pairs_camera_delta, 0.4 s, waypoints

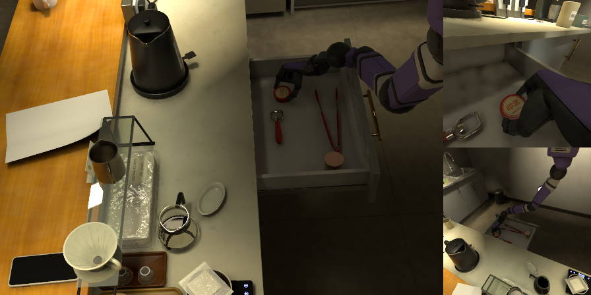R 196 -181 1903, -35 78 51, -58 -61 54, 29, tips 17 12 122, 15 78 123, 7 33 70, -8 29 64, -17 31 57. Base. Camera 1403, -8 -63 -78

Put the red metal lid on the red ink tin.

position x=+2 y=+2 z=+5 rotation rx=-5.3 ry=-5.1 rz=+4.7 grip=-15 thumb thumb_x=+0 thumb_y=+8 thumb_z=-1 index index_x=+1 index_y=-9 index_z=+0 middle middle_x=+0 middle_y=+0 middle_z=+0 ring ring_x=+0 ring_y=+0 ring_z=-1 little little_x=+0 little_y=+0 little_z=+1 | base forward=+0 left=+0 turn_left=+0.0
